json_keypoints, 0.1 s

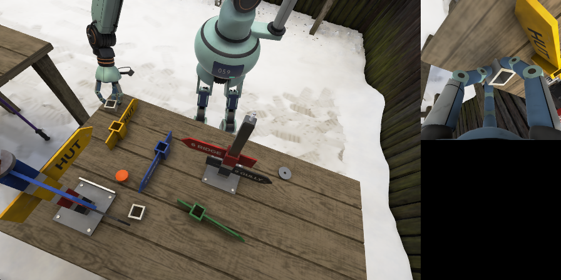R 238 -505 39, 41 -1 -91, 91 -1 41, 28, tips 0 -6 146, 27 11 149, -28 11 149. Base. Camera 812 -154 727, -51 11 -86, -1 99 13
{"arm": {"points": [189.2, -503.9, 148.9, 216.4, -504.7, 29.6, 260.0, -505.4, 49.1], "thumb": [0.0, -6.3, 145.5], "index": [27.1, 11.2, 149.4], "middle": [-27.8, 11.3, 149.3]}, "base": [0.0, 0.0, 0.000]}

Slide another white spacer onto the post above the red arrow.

{"arm": {"points": [208.1, -491.7, 194.2, 242.0, -489.4, 78.0, 272.0, -488.0, 91.4], "index": [12.5, 8.9, 145.6], "middle": [-13.1, 8.6, 145.6]}, "base": [-0.1, -0.1, 0.000]}
